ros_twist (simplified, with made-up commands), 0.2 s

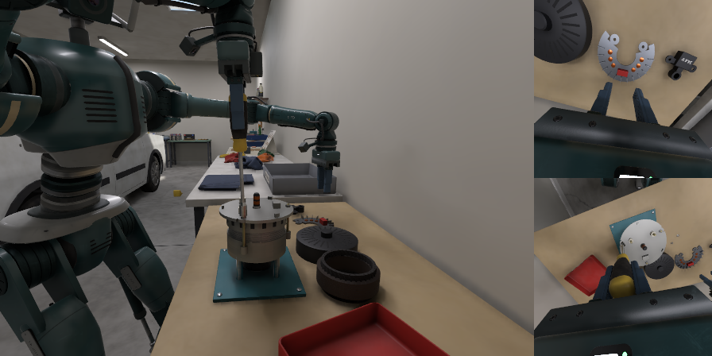R 430 -64 335, 2 4 -100, -26 96 3, 29. L 574 339 134, 0 0 -100, -46 89 0, 38. Base. Camera 595 -518 327, -24 95 -19, 97 24 0

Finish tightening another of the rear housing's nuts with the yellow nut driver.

right_twist: {linear: {x: 0.005, y: -0.001, z: 0.000}, angular: {x: 0.03, y: 0.06, z: -1.49}}
right_gripper: {position: 0.000}
left_twist: {linear: {x: 0.000, y: 0.000, z: 0.000}, angular: {x: 0.00, y: 0.00, z: 0.00}}
left_gripper: {position: 0.038}
cmd_vel: {linear: {x: 0.000, y: 0.000}, angular: {z: 0.00}}
